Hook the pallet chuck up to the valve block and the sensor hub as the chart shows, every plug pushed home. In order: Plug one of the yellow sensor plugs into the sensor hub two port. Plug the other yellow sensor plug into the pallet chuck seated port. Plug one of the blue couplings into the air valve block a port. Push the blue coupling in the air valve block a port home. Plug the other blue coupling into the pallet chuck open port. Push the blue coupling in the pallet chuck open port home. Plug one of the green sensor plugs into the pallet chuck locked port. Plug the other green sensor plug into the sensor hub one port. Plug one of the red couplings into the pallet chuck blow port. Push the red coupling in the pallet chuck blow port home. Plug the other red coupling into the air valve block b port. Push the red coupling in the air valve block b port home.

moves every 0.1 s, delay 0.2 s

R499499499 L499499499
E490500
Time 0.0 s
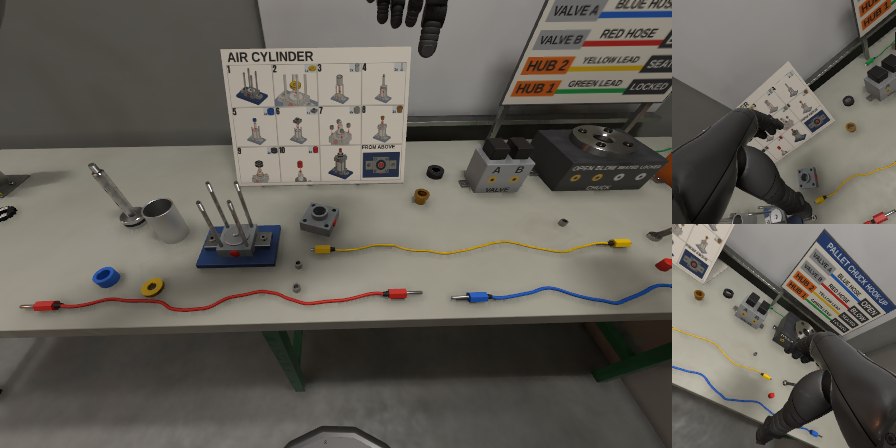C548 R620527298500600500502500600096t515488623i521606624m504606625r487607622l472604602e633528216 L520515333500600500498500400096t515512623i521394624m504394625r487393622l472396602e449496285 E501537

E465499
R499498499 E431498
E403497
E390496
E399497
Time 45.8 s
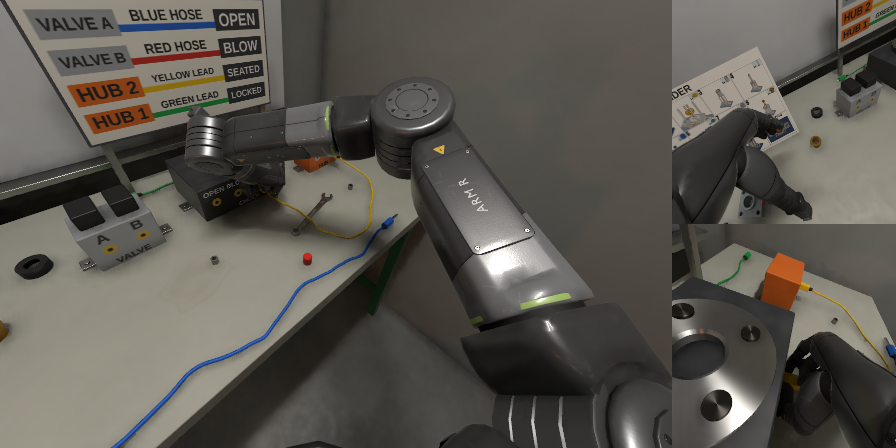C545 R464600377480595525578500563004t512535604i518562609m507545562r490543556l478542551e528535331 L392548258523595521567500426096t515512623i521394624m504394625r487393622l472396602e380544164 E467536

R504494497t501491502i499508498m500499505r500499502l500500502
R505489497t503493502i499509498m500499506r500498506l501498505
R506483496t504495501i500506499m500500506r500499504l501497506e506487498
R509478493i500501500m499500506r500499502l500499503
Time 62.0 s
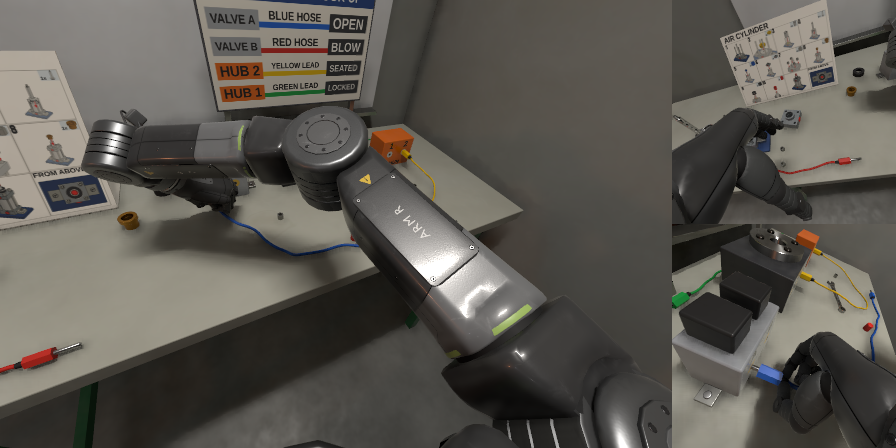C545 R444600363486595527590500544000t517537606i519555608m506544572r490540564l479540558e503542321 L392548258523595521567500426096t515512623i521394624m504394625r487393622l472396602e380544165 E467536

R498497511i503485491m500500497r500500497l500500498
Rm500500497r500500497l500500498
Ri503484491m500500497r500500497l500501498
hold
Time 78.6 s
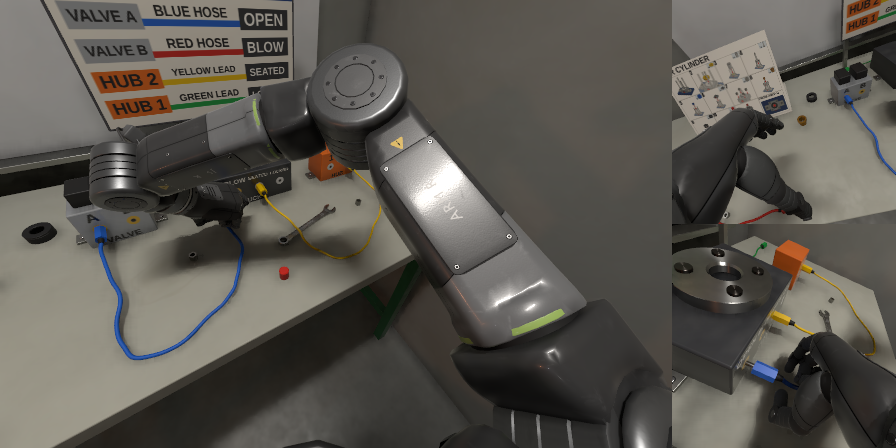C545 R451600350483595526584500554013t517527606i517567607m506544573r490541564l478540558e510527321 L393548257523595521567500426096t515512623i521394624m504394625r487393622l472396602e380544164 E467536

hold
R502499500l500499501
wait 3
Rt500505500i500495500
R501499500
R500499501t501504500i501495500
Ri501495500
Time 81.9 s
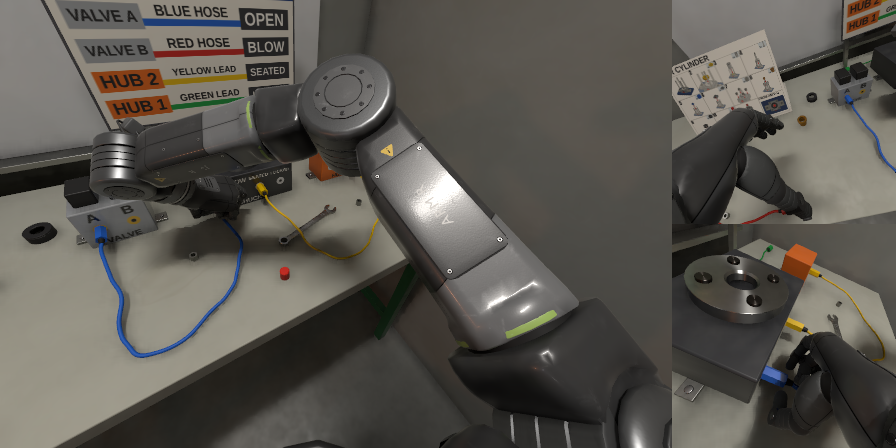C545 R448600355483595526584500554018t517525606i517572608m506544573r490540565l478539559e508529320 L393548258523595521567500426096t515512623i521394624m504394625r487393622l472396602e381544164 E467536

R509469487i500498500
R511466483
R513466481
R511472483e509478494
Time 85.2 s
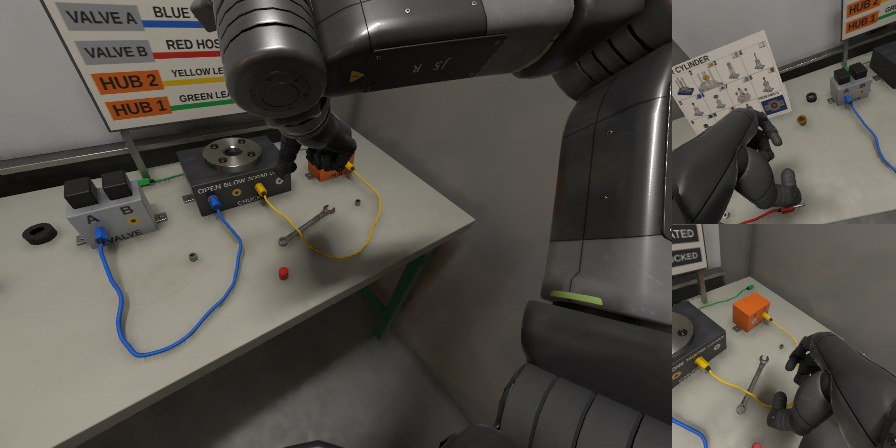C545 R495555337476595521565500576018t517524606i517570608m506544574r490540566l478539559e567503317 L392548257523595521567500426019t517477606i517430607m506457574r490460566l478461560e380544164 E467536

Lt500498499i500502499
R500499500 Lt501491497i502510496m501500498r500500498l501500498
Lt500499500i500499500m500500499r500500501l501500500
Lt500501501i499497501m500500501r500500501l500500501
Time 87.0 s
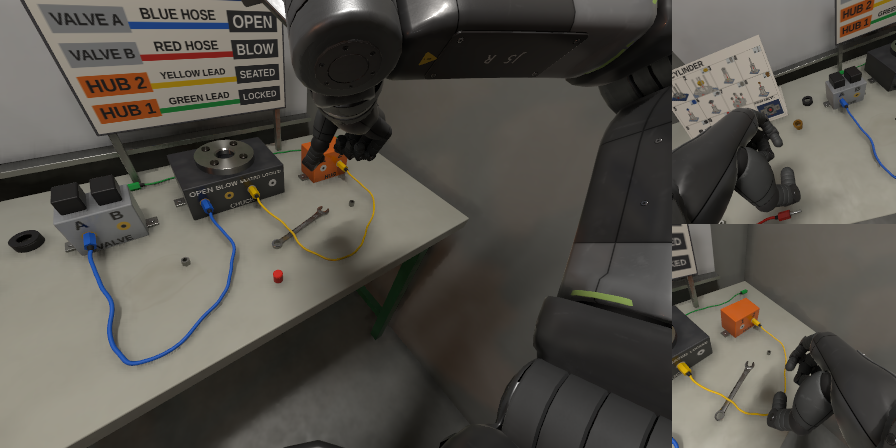C545 R502550336475595520560499580018t517524606i517570608m506544574r490540566l478539559e576505316 L393547258523595521567500426017t517475606i517431608m506457574r490460566l478461560e380544165 E467536

B527495435
B529495429
B532495424
B533494420
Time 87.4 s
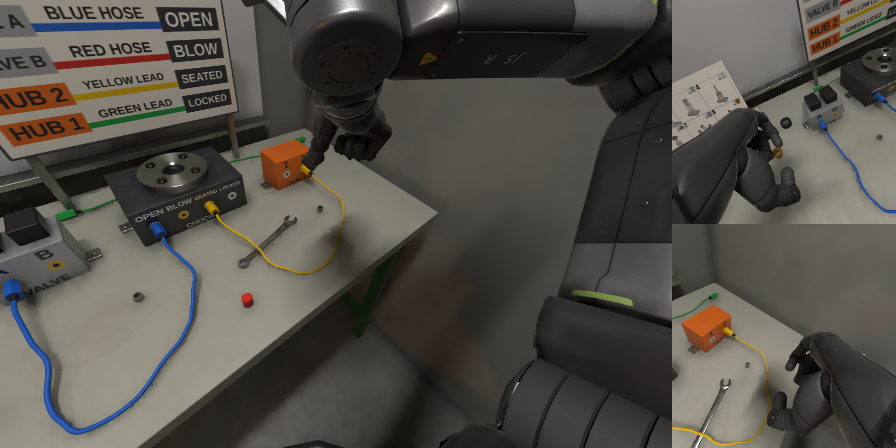C545 R502551336475595519560500580018t517524606i517570608m506544574r490540566l478539559e577505315 L393547258523595521567500426017t517475606i517431608m506457574r490460566l478461560e380544165 E467536

B534493418
B534493417
B534494419
B532494422
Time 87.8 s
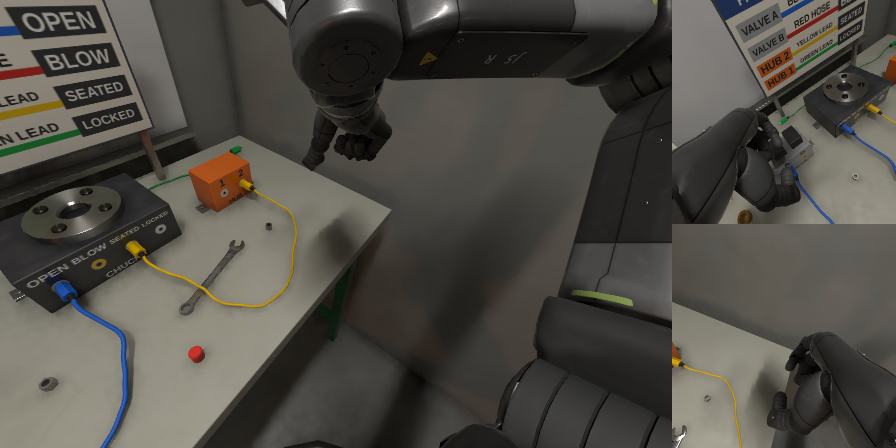C545 R502551336475595519560500580018t517524606i517570608m506544574r490540566l478539559e577505315 L393547258523595521567500426017t517475606i517431608m506457574r490460566l478461560e380544165 E467536

B530495428
B527495433
R502498499500500500500 B525496439
B521497450
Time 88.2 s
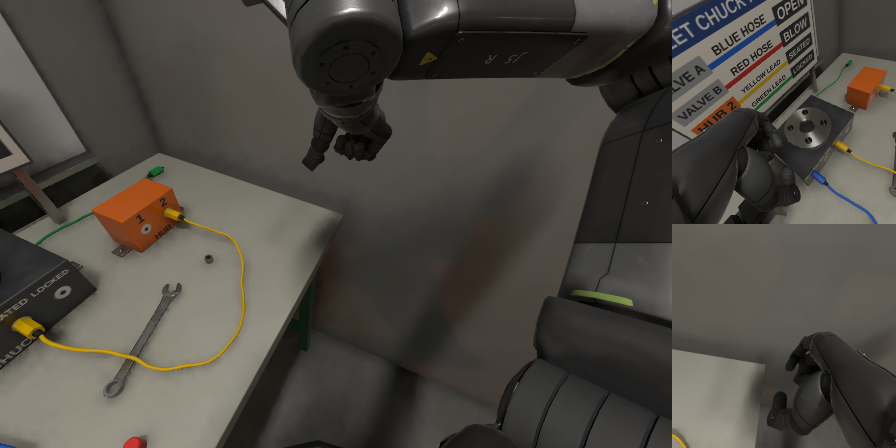C545 R502551335475595519560500580018t517524606i517570608m506544574r490540566l478539559e577505314 L393547257523595520567500426017t517475606i517431608m506457574r490460566l478461560e380544164 E467536

B517498460
R501499498 B512498470
B507499481
B503499493
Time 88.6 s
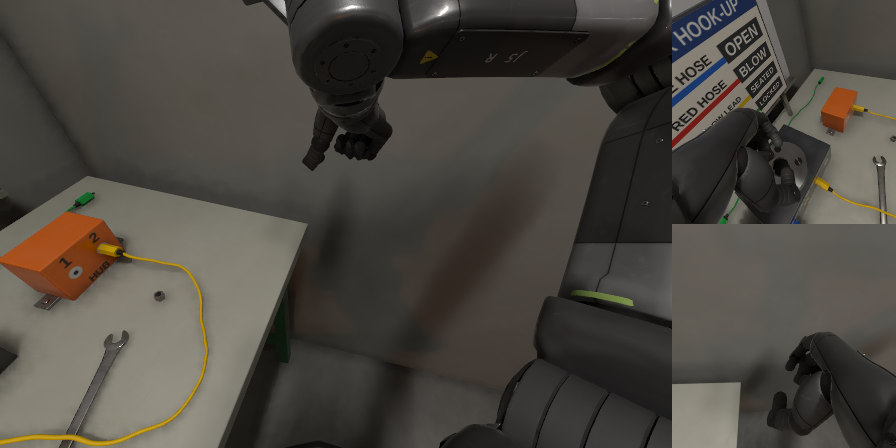C545 R502551335475595519560500580018t517524606i517570608m506544574r490540566l478539559e577505314 L393547257523595520567500426017t517475606i517431608m506457574r490460566l478461560e380544164 E467536

hold
hold
hold
hold
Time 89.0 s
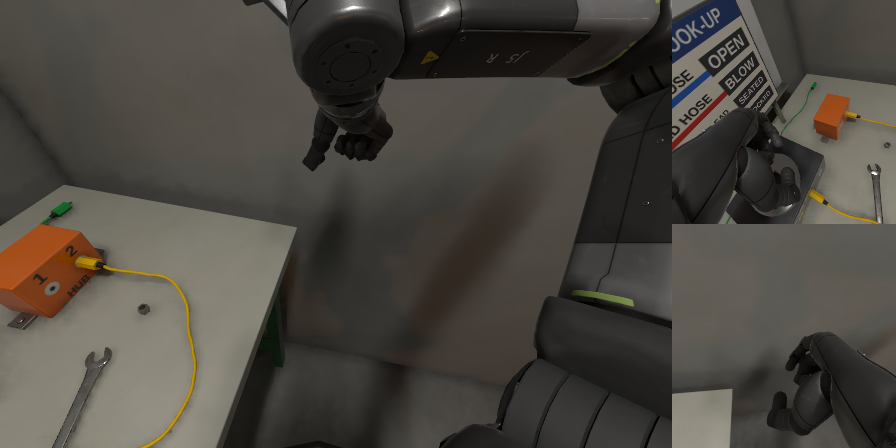C545 R502550335475595519560500580018t517524606i517570608m506544574r490540566l478539559e577505315 L393547257523595521567500426017t517475606i517431608m506457574r490460566l478461560e380544164 E467536

hold
hold
hold
B499500503
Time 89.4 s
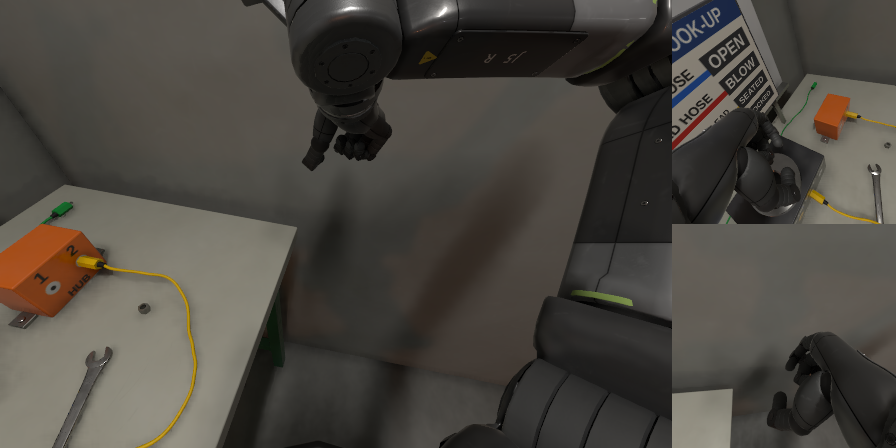C545 R502551335475595519560500580018t517524606i517570608m506544574r490540566l478539559e576505315 L393547257523595521567500426017t517475606i517431608m506457574r490460566l478461560e380544164 E467536

B496500510
B495500514
hold
hold
hold
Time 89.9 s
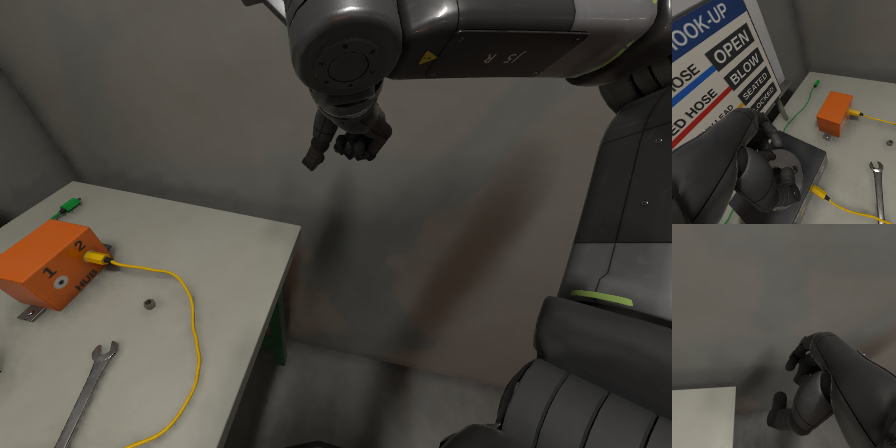C545 R502551335475595519560500580018t517524606i517570608m506544574r490540566l478539559e577505315 L393547257523595521567500426017t517475606i517431608m506457574r490460566l478461560e380544164 E467536

hold
hold
hold
hold
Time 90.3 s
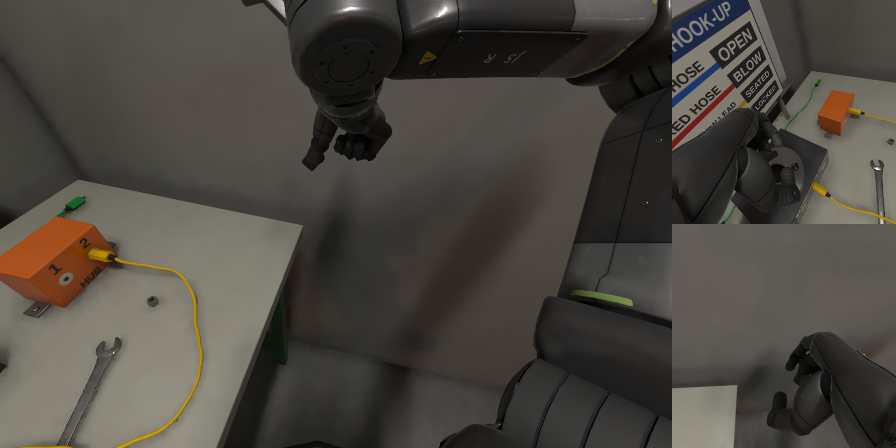C545 R502551335475595519560500580018t517524606i517570608m506544574r490540566l478539559e576505315 L393547257523595521567500426017t517475606i517431608m506457574r490460566l478461560e380544164 E467536

L500500517499496501500
L499502536497491502500
L498505553496488504500
L497506559496486504500
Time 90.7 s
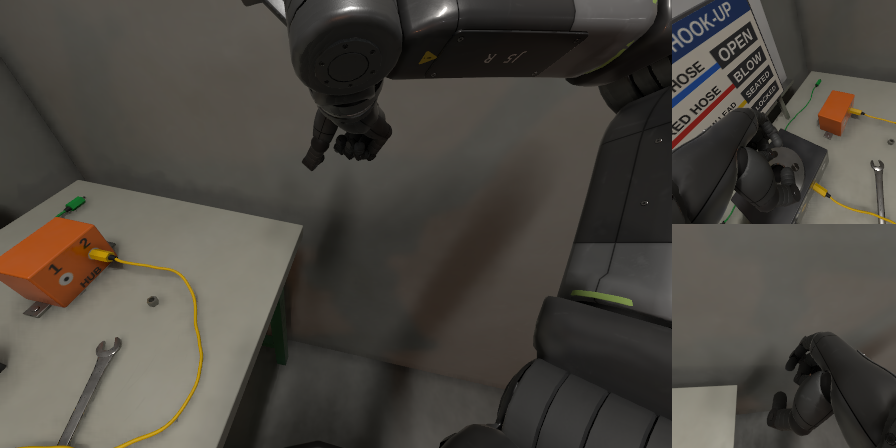C545 R502551336475595519560500580018t517524606i517570608m506544574r490540566l478539559e576505315 L392547259522595521568500427017t517475606i517431608m506457574r490460566l478461560e379543166 E467536

L495508560496486504500
L492510560497487503500e501483562
L489514558499491502500e503490552
L486517556501495501500e504496544
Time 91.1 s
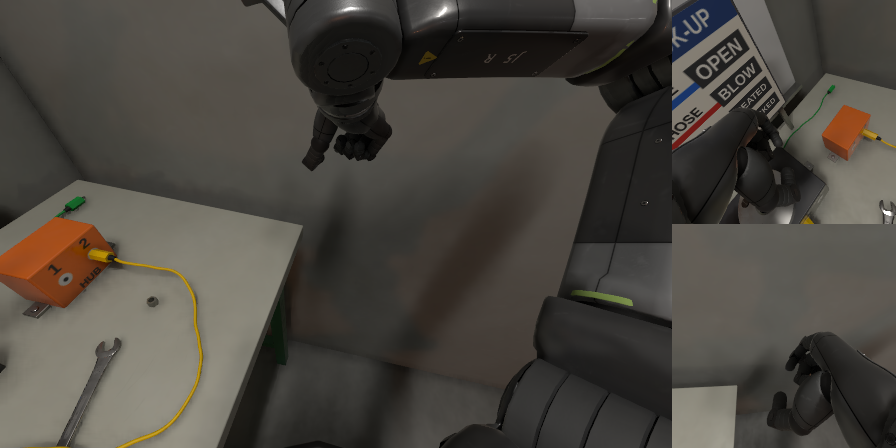C545 R502551335475595519560500580018t517524606i517570608m506544574r490540566l478539559e576505315 L391550280515597518579499439017t517475606i517431608m506457574r490460566l478461560e376536189 E467536

L483521554502497500500
L481522553502497500500
L481523552502497500500
L481523552502497500500
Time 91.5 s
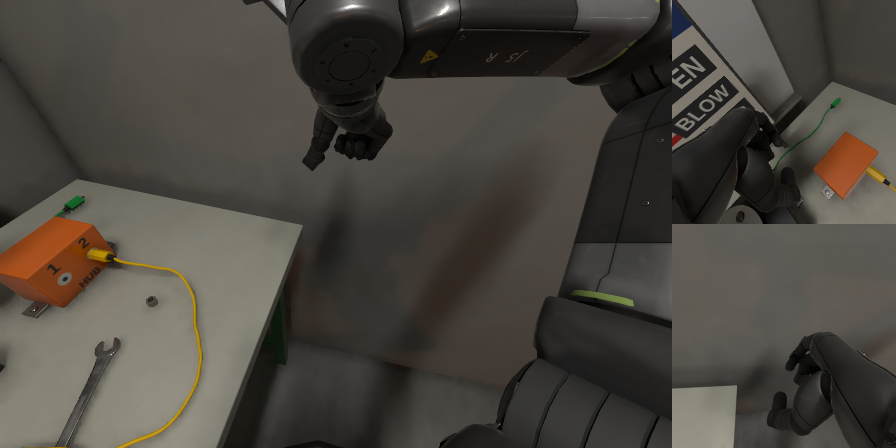C545 R502550335475595519560500580018t517524606i517570608m506544574r490540566l478539559e576504314 L385556302513598518584499447017t517475606i517431608m506457574r490460566l478461560e377533207 E467536

L480526550503497500500
L479530548503497500500
L480534543503492500500
L481536538503486500500
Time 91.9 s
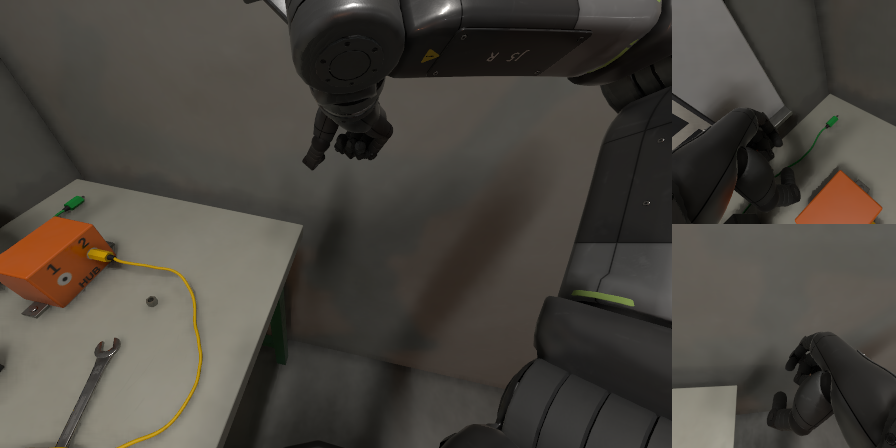C545 R502550335475595519560500580018t517524606i517570608m506544574r490540566l478539559e577504314 L378566322513597520586499450017t517475606i517431608m506457574r490460566l478461560e381536223 E467536

L481538532504482500500
L481541529504480500500
L482539524504481500500
L486534520504483500500
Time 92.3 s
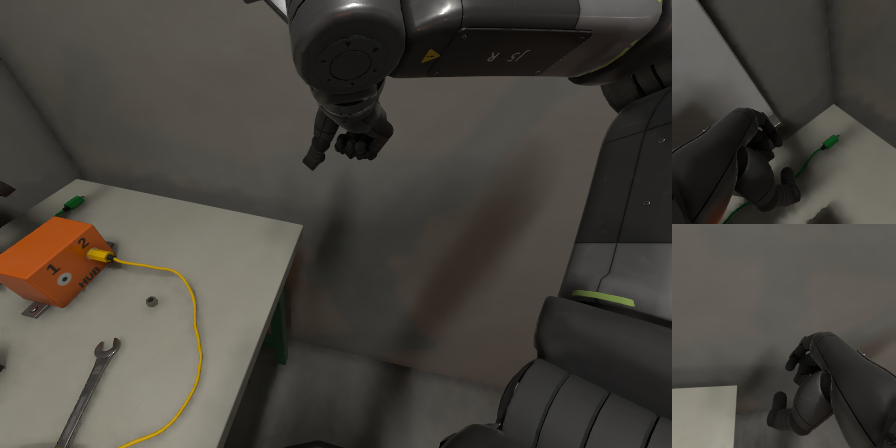C545 R502550335475595519560500580018t517524606i517570608m506544574r490540566l478539559e577504314 L371580338510596525593500463017t517475606i517431608m506457574r490460566l478461560e387543237 E467536

L490521511503489500500
hold
hold
hold
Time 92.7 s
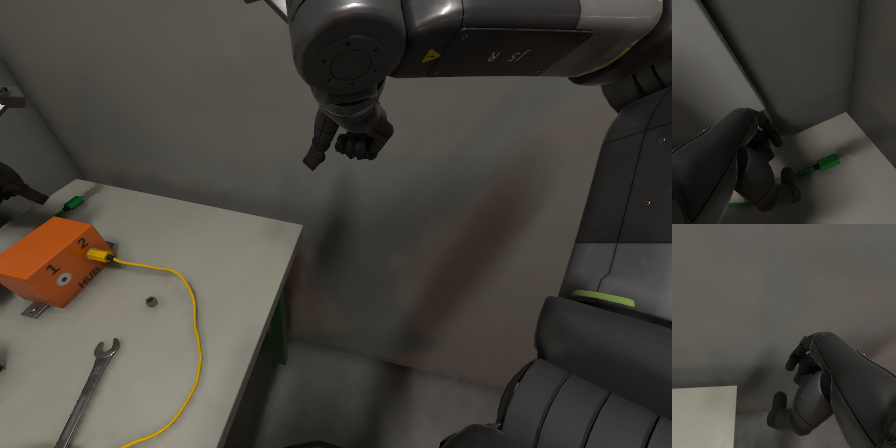C545 R502550335475595519560500580018t517524606i517570608m506544574r490540566l478539559e577504314 L365593346505595530599500484017t517475606i517431608m506457574r490460566l478461560e394549247 E467536

hold
hold
hold
L499500499
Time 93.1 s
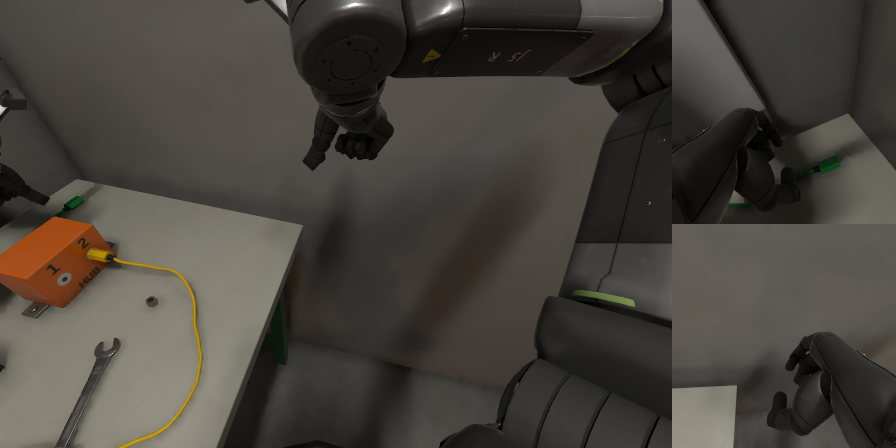C545 R502550335475595519560500580018t517524606i517570608m506544574r490540566l478539559e577504314 L364593346504595531599500485017t517475606i517431608m506457574r490460566l478461560e394549248 E467536

hold
hold
hold
L506507509
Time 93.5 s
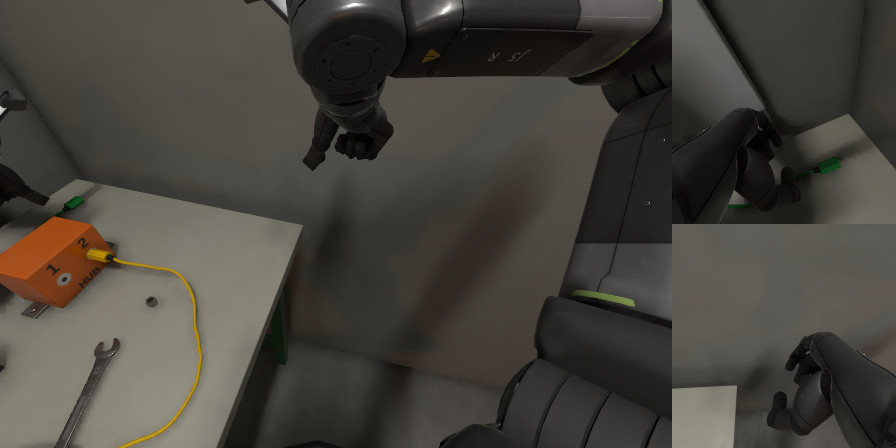C545 R502550335475595519560500580018t517524606i517570608m506544574r490540566l478539559e577504314 L364594346504595531599500485017t517475606i517431608m506457574r490460566l478461560e394549248 E467536

L511516520
L515523528500499500500
L513522526
L510520518
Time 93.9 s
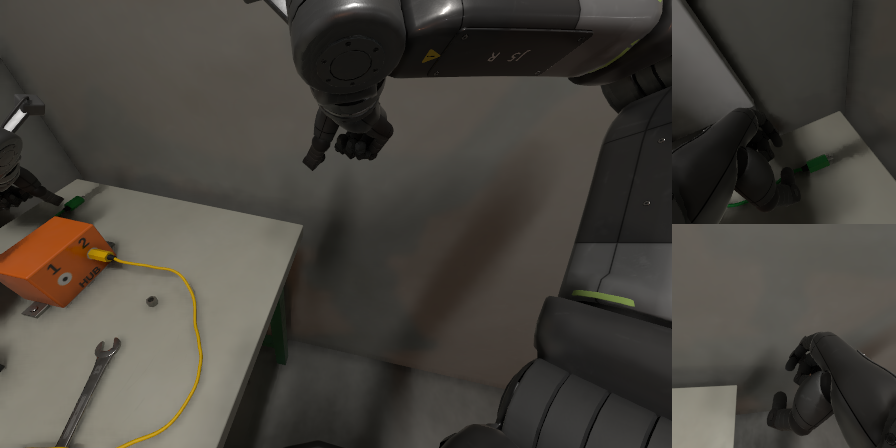C545 R502550335475595519560500580018t517524606i517570608m506544574r490540566l478539559e577504314 L367598351505595530599500485017t517475606i517431608m506457574r490460566l478461560e398551252 E467536

L505517508
L501515501
L500514499
L500509498
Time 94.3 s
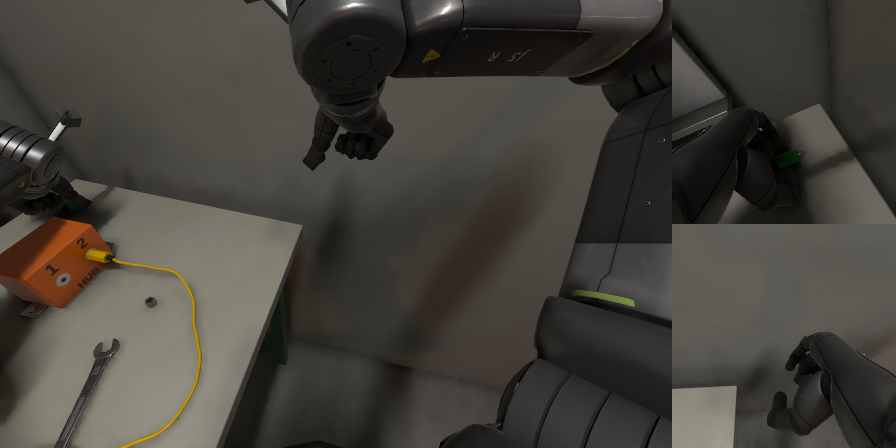C545 R502550335475595519560500580018t517524606i517570608m506544574r490540566l478539559e576504314 L370606357504595530599500486017t517475606i517431608m506457574r490460566l478461560e409556260 E467536

hold
hold
L500502499
hold
Lt500501501
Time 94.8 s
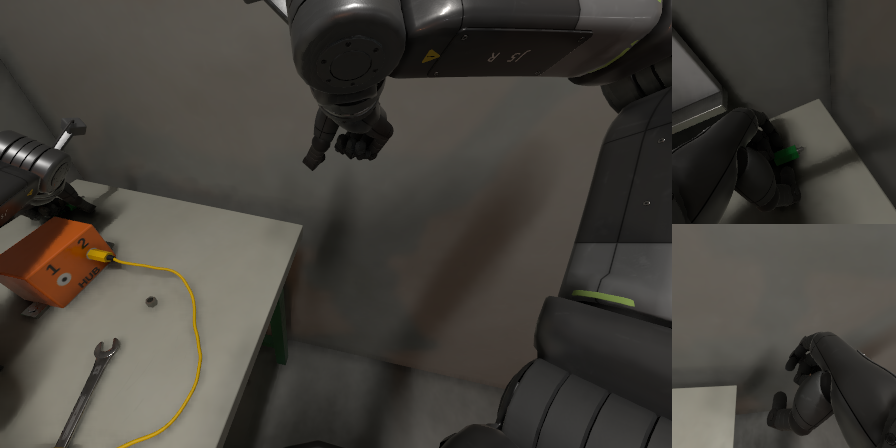C545 R502550335475595519560500580018t517524606i517570608m506544574r490540566l478539559e576504314 L369608358504595531599500486017t517475606i517431608m506457574r490460566l478461560e409558261 E467536

hold
Lt500496501i500505500
hold
Li501505500
Lt500497500i500505500
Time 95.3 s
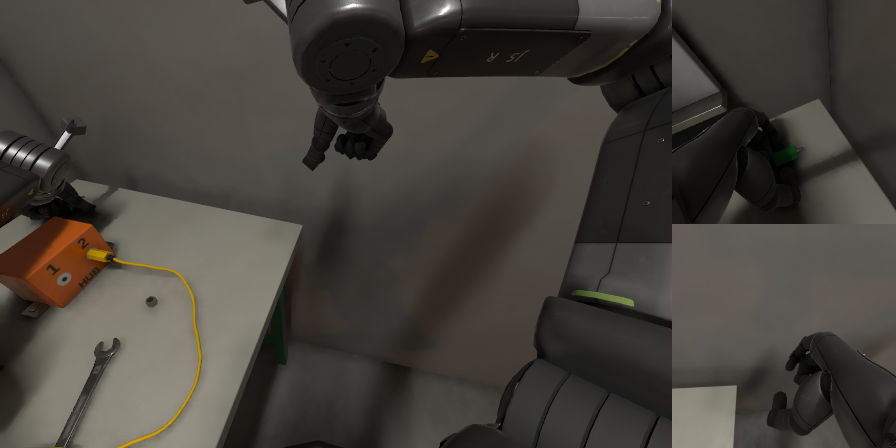C545 R502550335475595519560500580018t517524606i517570608m506544574r490540566l478539559e576505314 L369608358504595531599500486016t517475606i517432608m506457574r490460566l478461560e410558261 E467536

Li500505500
Lt500498500i500505500
Lt500497500i501505500
Lt500499500i500502499
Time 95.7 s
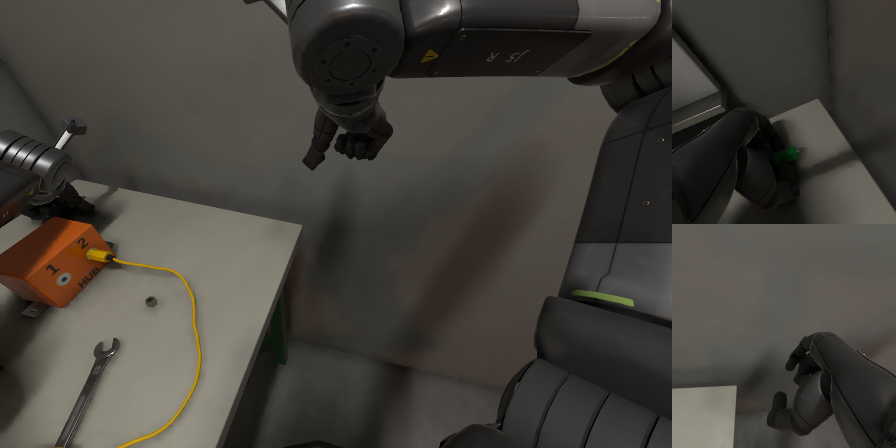C545 R502550335475595519560500580018t517524606i517570608m506544574r490540566l478539559e576504314 L370608358504595531599500486008t517471606i518439608m506457574r490460566l478461560e410558261 E467536

Lt500493497i501507496m500500498r500500498l501500498
Lt501487494i502512492m500500497r500500497
Lt501486494i503514492m500500497l501500497
Lt501486494i503514493m500500497r500500497
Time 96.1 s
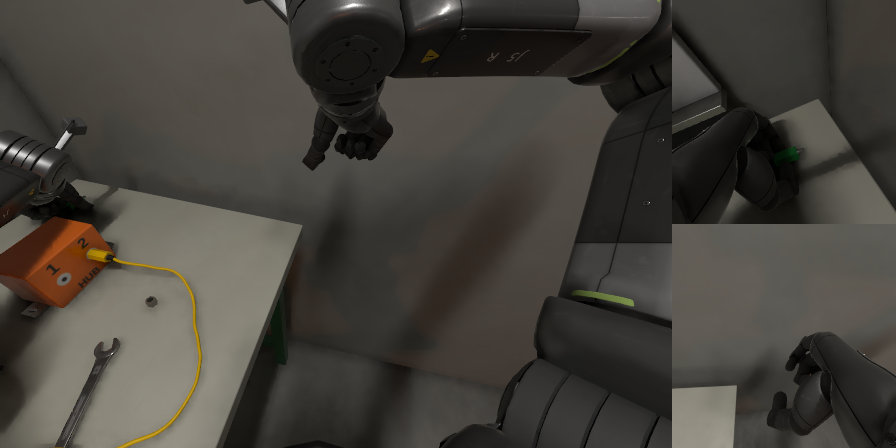C545 R502550335475595519560500580018t517524606i517570608m506544574r490540566l478539559e576504314 L370609358504595531599500486006t518469605i518441607m507457573r490460566l479461559e410558261 E467536

Lm500500497r500500497l500500497
Lt502486493m500500497r500500497
Li503514493m500500497r500500497l500500498
L499500498m500500497r500500497l500499498
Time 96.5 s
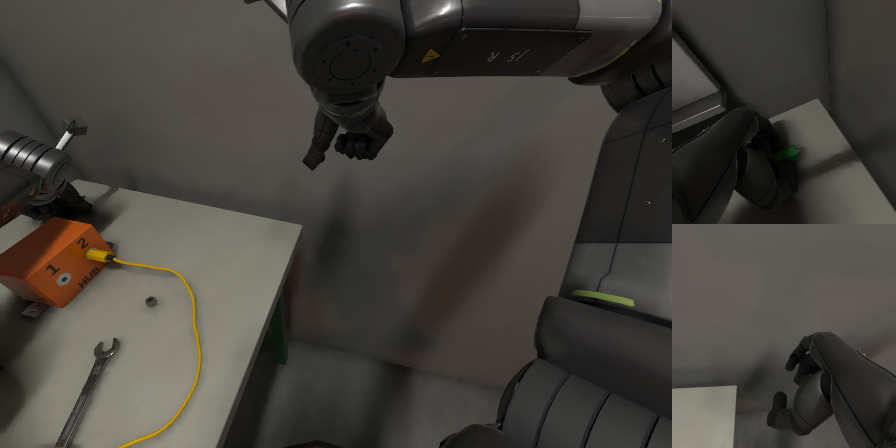C545 R502550335475595519560500580018t517524606i517570608m506544574r490540566l478539559e576504314 L370609358504595531599500486003t518467606i518442606m507457569r490460562l479461556e410558261 E467536

L499489498
L499477498t501486493m500500497r499499498l500499498
L500465498501500500500t501488493i503513494m500499498l500499498
L501460496502500500500t500492495i502509496m500499498r500499498
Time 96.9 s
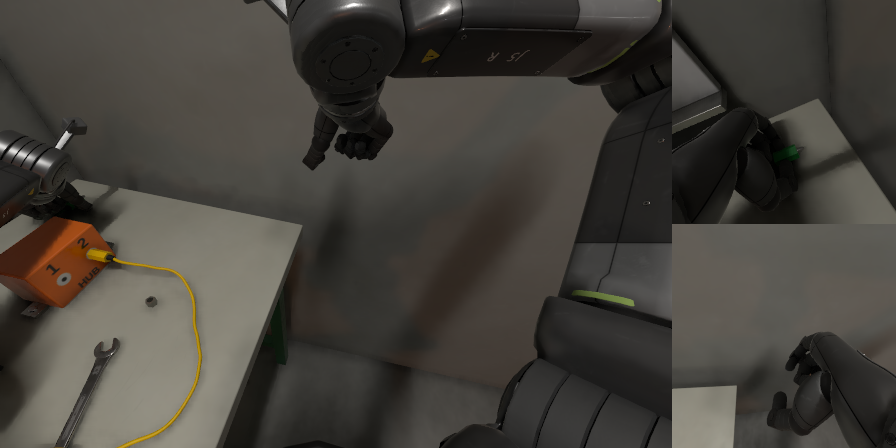C545 R502550335475595519560500580018t517524606i517570608m506544574r490540566l478539559e576504314 L370608358504595531599500486003t518467606i518442607m507456566r491460558l479460553e410557261 E467536

L501452495506500499500t500495497i501506498r500499499l500499499
L500445494509500498500m500499499r500498499
L499441494511500498500i501507497
L500440494511500498500
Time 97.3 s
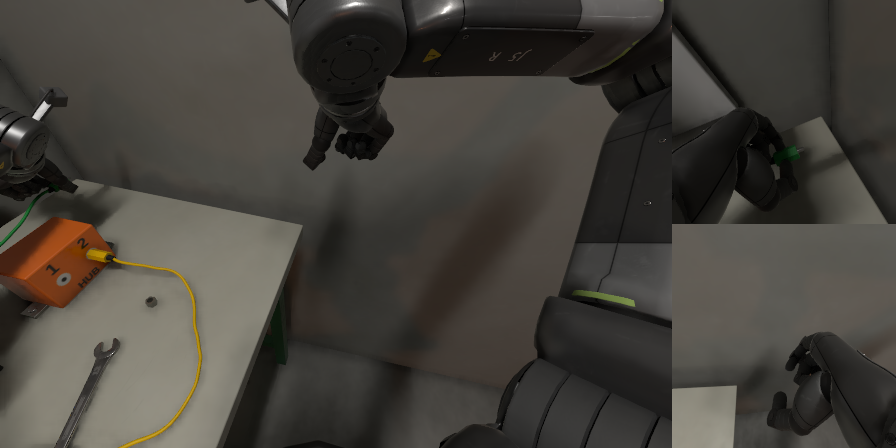C545 R502550335475595519560500580018t517524606i517570608m506544574r490540566l478539559e577504314 L370594357504594534599501486004t518467606i519441607m507456563r490459556l478459551e406550258 E467536

L500439495511500498500
L500440495511500498500t500494496
L500439495511501498500
L500439494511501498500
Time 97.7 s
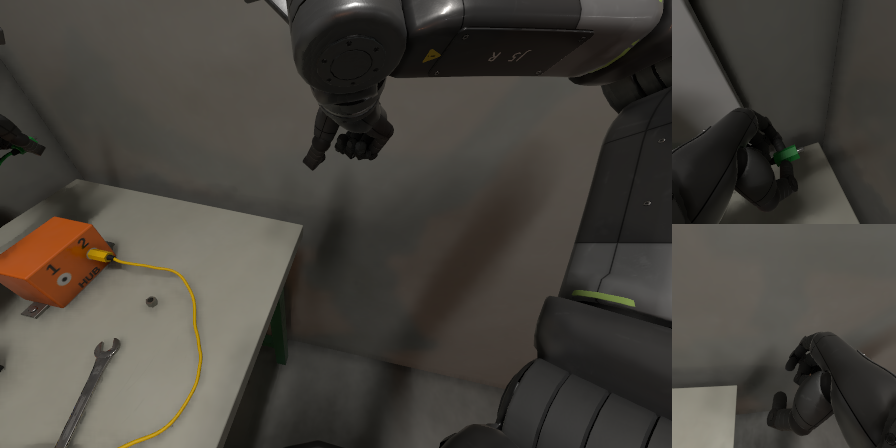C545 R502550335475595519560500580018t517524606i517570608m506544574r490540566l478539559e577504314 L370571356506588547599500486004t518467607i518441608m507455562r490457556l478458551e399541251 E467536

L500440494511500498500
L500440494511500498500
L501440494511500499500
L502440493511500499500
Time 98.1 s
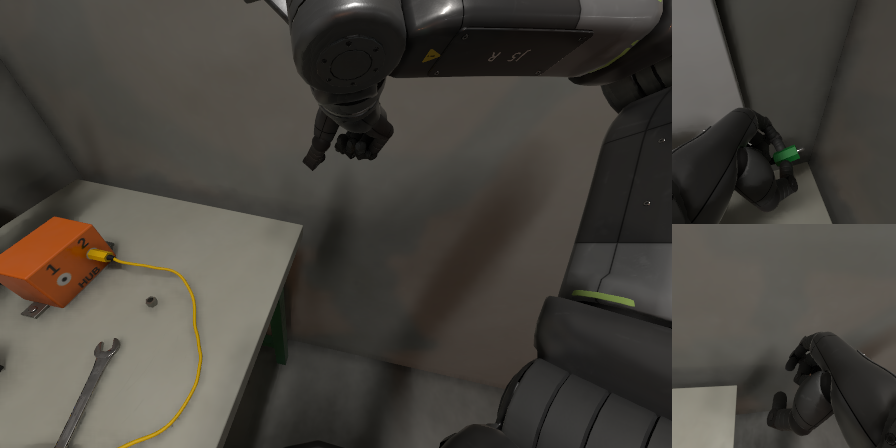C545 R502550335475595519560500580018t517524606i517570608m506544574r490540566l478539559e577504314 L370548355509580559599500485004t518467607i518441608m507455562r490457556l478458551e397532247 E467536

L503443492510501498500
L503447491509502498500
L503449491509503498500
L504449490508504499500
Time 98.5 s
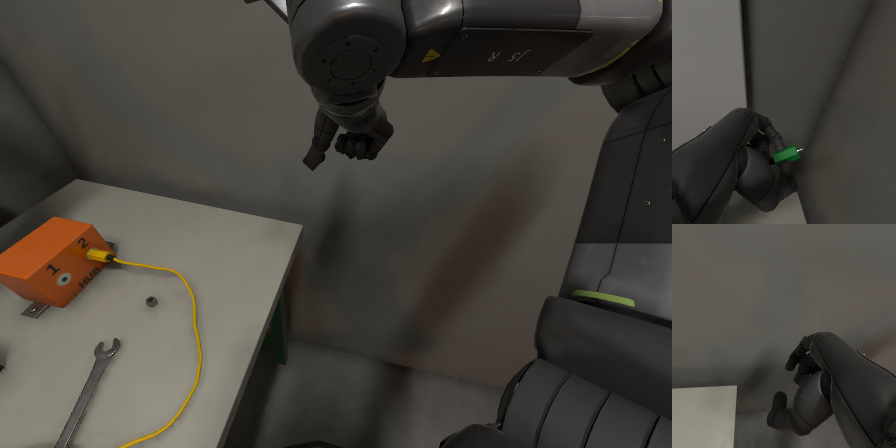C545 R502550335475595519560500580018t517524606i517570608m506544574r490540566l478539559e577504314 L370525353511571570599500485004t518467607i518441608m507455562r490457556l478458551e398524244 E467536

L504449489508504499500
L506450489508504499500
L506450489508503498500
L506450490507504498500
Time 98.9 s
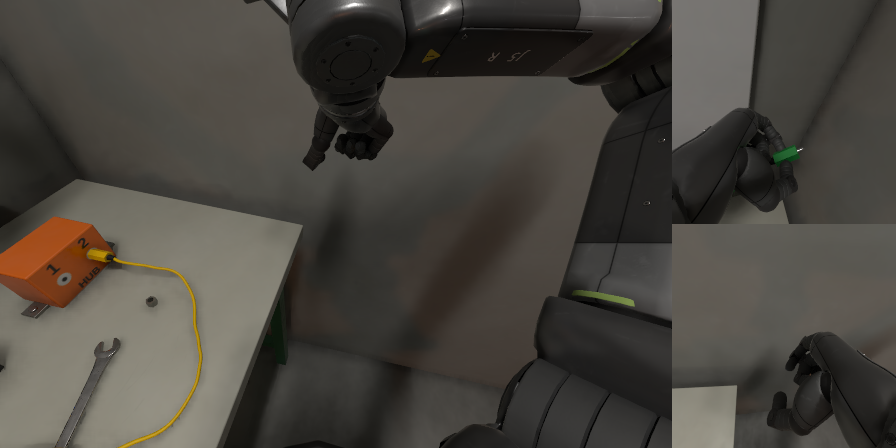C545 R502550335475595519560500580018t517524606i517570608m506544574r490540566l478539559e577504314 L372505350515563576598500480004t518467607i518441608m507455562r490457556l478458551e400517242 E467536

L505450489507504498500
L506451489508504499500
L509452486509503498500
L514455483508503498500
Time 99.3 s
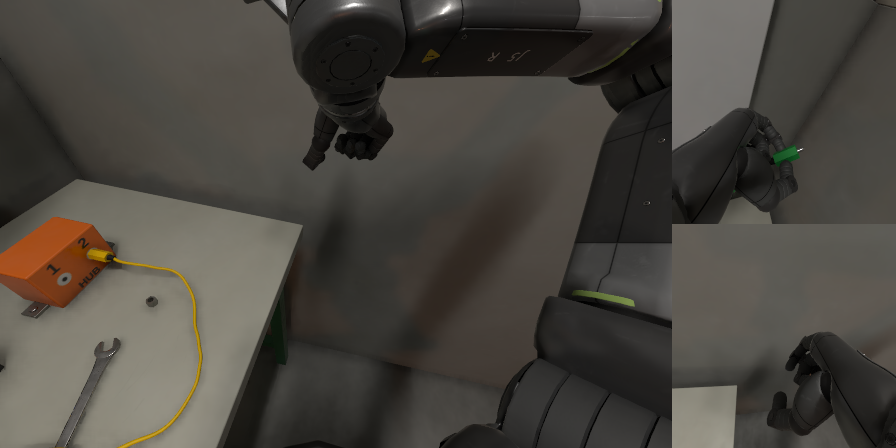C545 R502550335475595519560500580018t517524606i517570608m506544574r490540566l478539559e577504314 L374486347521555581597499475004t518467607i518441608m507455562r490457556l478458551e406509242 E467536

L521461479506504499500
L528468476504505500500
L533479474501506500500
L537488472499506500500
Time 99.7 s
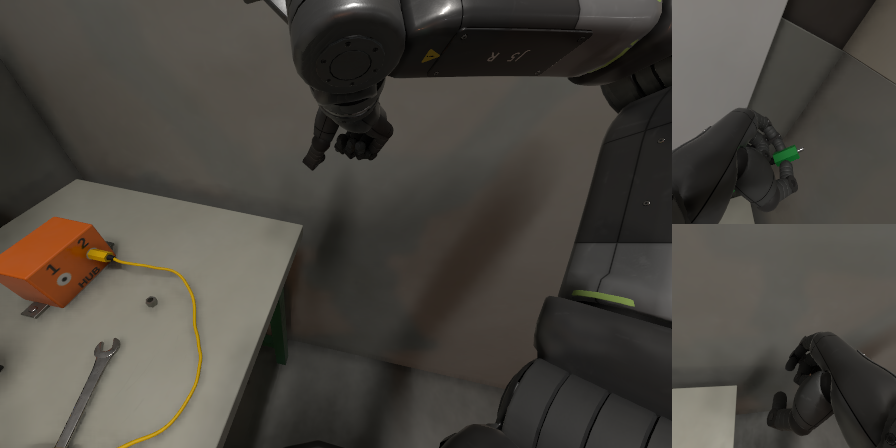C545 R502550335475595519560500580018t517524606i517570608m506544574r490540566l478539559e577504314 L379469342526546585596500471004t518467607i518441608m507455562r490457556l478458551e410502240 E467536

L538495471498506501500t500492495i501508497
L540498471498506501500t501491494i502510496
L540499471498505501500t501489493i502511495
L541500472498505500500t501488492i502513493
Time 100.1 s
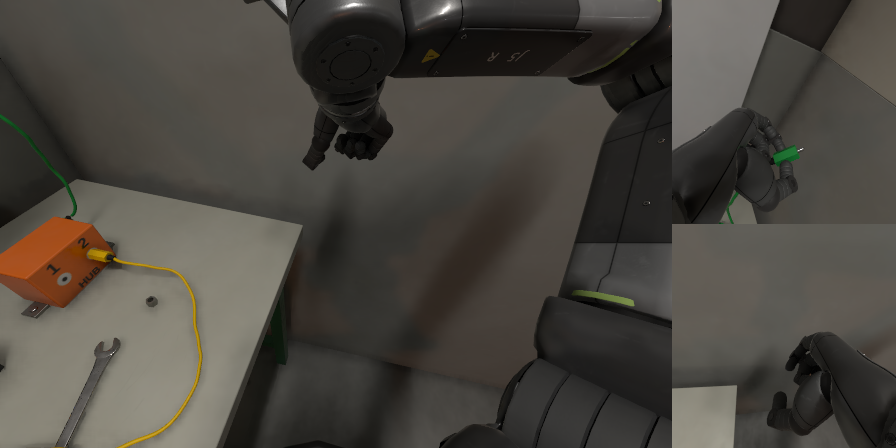C545 R502550335475595519560500580018t517524606i517570608m506544574r490540566l478539559e577504314 L393463332532546583593501464004t518467606i518441608m507455562r490457556l478458551e403502231 E467536

L540500472498506501500t501486491i502514492
L540500472498506501500i503515492
L540499472498506501500
L540499472498505500500
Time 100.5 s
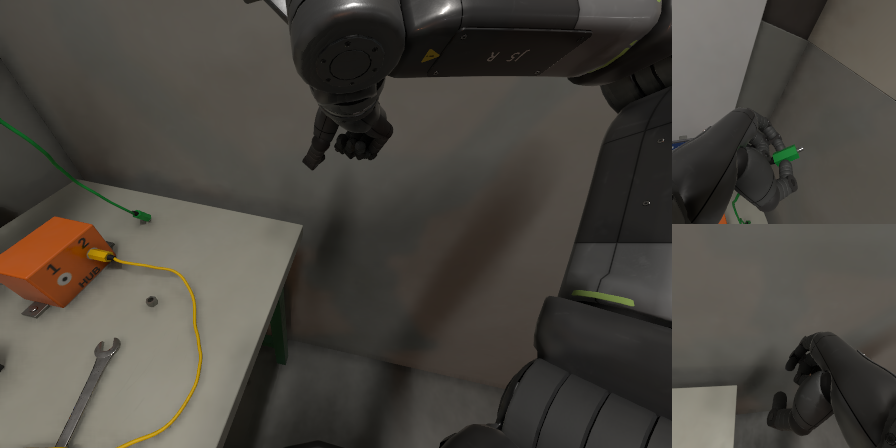C545 R502550335475595519560500580018t517524606i517570608m506544574r490540566l478539559e576504314 L409463321537548580591501458003t518466606i519441608m507455562r490457556l478458551e399502224 E467536

L540499473498505501500
L540499472498505501500
L540499472498506501500
L539499472498506500500
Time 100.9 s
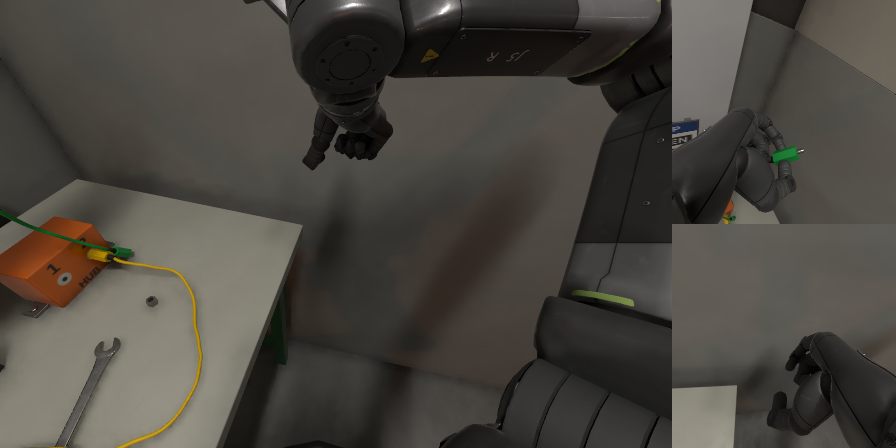C545 R502550335475595519560500580018t517524606i517570608m506544574r490540566l478539559e576504314 L424464311541550576588501452003t517466605i519441608m507455562r490457556l478458551e398501220 E467536

L539499473498506501500
L535499475498505501500
L523500484
L510499492t503488493i502513493
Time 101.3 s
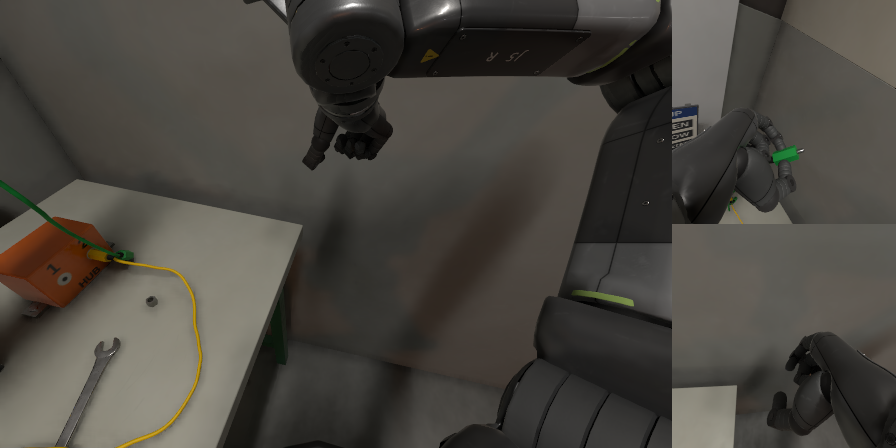C545 R502550335475595519560500580018t517524606i517570608m506544574r490540566l478539559e576505314 L439464300546552572584501446003t517466605i519441608m507455562r490457556l478458551e399498217 E467536

Lt503492496i501509496
Lt502495497i499507497
hold
hold
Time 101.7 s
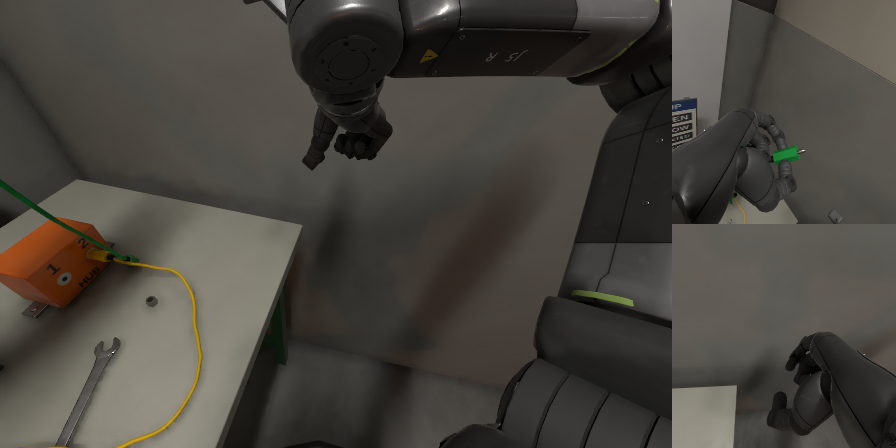C545 R502550335475595519560500580018t517524606i517570608m506544574r490540566l478539559e576505314 L445464297548553570583500444003t518466606i521441608m507455562r490457556l478458551e400497216 E467536

hold
L501499498
hold
hold
